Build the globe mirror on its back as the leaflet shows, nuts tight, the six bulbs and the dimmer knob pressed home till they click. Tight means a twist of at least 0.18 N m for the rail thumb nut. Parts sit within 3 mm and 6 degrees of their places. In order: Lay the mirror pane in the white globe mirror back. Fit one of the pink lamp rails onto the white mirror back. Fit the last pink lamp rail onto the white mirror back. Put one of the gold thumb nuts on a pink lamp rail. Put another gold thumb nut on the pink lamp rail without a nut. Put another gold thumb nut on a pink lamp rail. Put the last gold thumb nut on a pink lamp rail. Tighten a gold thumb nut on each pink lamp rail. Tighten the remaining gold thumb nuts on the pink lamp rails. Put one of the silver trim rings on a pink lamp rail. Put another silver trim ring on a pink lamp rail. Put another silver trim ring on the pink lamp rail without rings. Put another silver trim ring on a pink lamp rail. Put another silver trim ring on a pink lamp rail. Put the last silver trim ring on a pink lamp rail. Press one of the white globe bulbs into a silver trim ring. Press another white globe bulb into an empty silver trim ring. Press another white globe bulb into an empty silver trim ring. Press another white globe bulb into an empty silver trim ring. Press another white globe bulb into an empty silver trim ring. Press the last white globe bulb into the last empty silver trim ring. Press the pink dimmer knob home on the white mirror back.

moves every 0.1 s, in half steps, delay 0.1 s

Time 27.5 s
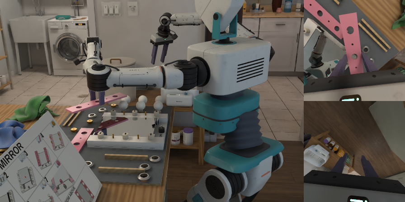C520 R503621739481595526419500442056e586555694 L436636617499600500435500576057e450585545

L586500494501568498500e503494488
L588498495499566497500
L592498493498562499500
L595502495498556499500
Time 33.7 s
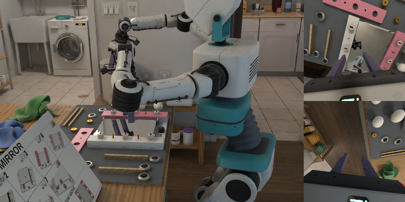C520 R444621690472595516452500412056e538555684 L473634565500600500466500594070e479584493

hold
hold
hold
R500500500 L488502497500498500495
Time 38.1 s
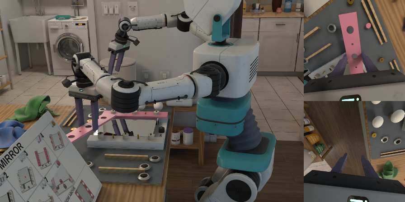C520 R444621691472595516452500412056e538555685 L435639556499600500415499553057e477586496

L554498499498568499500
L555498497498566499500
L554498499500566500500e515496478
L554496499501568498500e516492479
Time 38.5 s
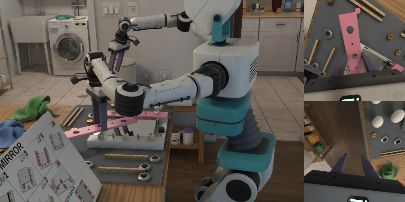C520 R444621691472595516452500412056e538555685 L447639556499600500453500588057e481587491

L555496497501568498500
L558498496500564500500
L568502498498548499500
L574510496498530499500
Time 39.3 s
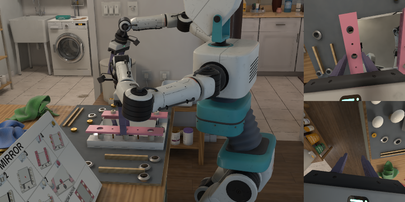C520 R444621691472595516452500412056e538555685 L470643555500600500511500599057e487588483

L500504500
hold
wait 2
L500500500
L500502500
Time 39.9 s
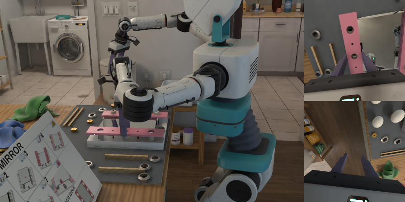C520 R444621691472595516452500412056e538555685 L470644555500600500510500599057e487588483

L500506500
L500508500
L500508500
L500508500
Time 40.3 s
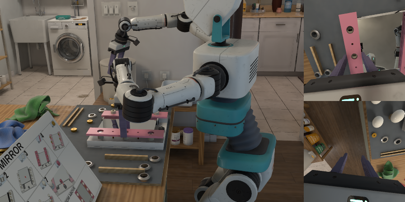C520 R444621691472595516452500412056e538555685 L470645555500600500510500599057e487588483

L500508500
L499508502
L499508502
L500508500
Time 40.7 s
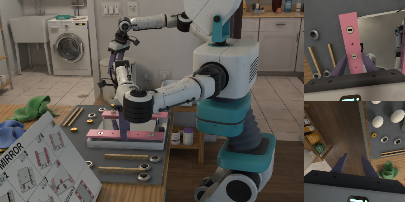C520 R444621691472595516452500412056e538555685 L470647555500600500510500599057e487589482

L500508500
L500508500
L500508500
L500508500
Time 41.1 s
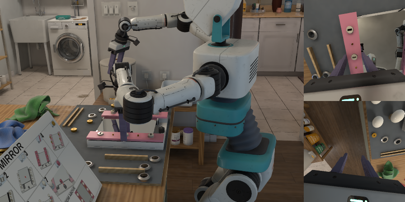C520 R444621691472595516452500412056e538555685 L470649555500600500510500599057e487589482

L500506500
hold
L500502500500500500500
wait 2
L500502500500500500513
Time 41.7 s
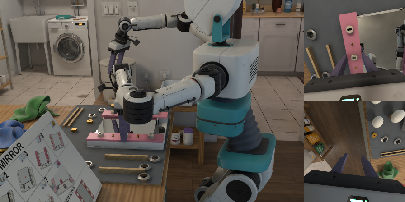C520 R444621691472595516452500412056e538555685 L470650555500600500510500599057e487590482

hold
hold
hold
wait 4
L500484500
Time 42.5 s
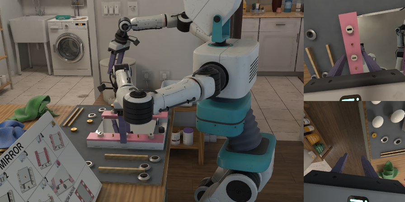C520 R444621691472595516452500412056e538555685 L470651555500600500510500599070e487590482

L498468499500500500470
L488456493500498500500
L477454484500490500500
L459466472500462500500
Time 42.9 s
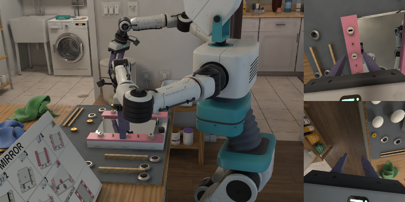C520 R444621691472595516452500412056e538555685 L469645555500600500510500600058e487589482

L444484461499434497500e512492486
L446496462499418497500e511492488
L453502469500412500500
L458504473500410500500
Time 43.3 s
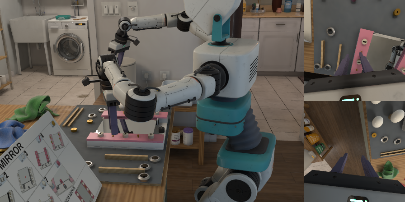C520 R444621691472595516452500412056e538555685 L458640547502600501467500594040e489587480

L459502474501410498500
L460502473501408498500
L460502473500408500500
L459502474502410501500
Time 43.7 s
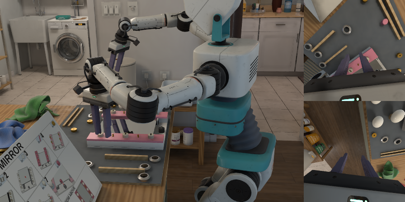C520 R444621691472595516452500412056e538555685 L449640541502600503414500551040e491587479

L458502473502410501500
L458502473502408501500
Re500502500 L458502473502408501500e501494498
L459502472502408501500
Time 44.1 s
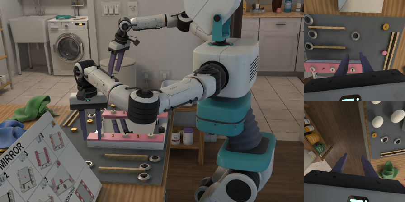C520 R444621691472595516452500412056e538555685 L440641535499600505401500484040e491588478

L459500472502408501500
L459502474502410501500
L458502473501410503500
L459502472499408502500
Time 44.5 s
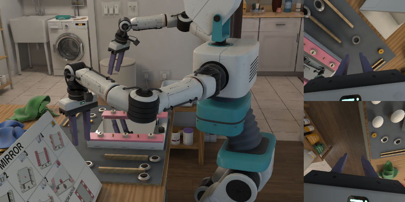C520 R444621691472595516452500412056e538555685 L431641529496600504435501424040e491587479

L459502472499408502500
L459502472501408503500e490496513
L458502469501408503500e489492515
L453502466499410502500
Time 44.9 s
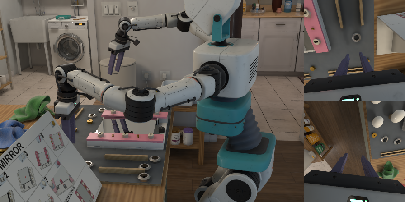C520 R444621691472595516452500412056e538555685 L422642523493600500500500400040e488587481

L446502462499414502500
L437508457499436502500
L435516453498464503500
L454522467499484502500
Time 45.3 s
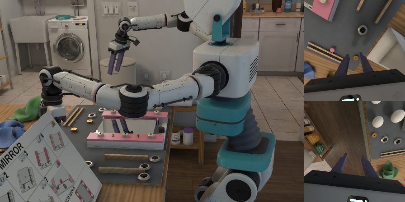C520 R444621691472595516452500412056e538555685 L410643514494600496557500418040e482587488

L477524484499496502500
L490520497
L497512498
hold
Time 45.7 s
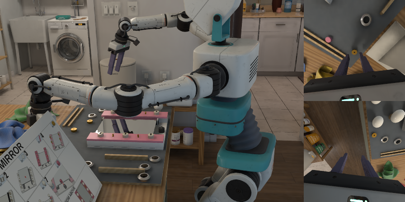C520 R444621691472595516452500412056e538555685 L403647509493600495563500423040e480588492

hold
hold
L503514502
L504528500
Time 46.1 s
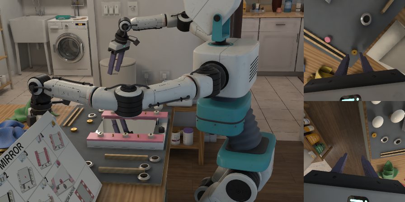C520 R444621691472595516452500412056e538555685 L403648509493600495563500422040e480588492

L503538499
L502542501
L501532503
L500518500
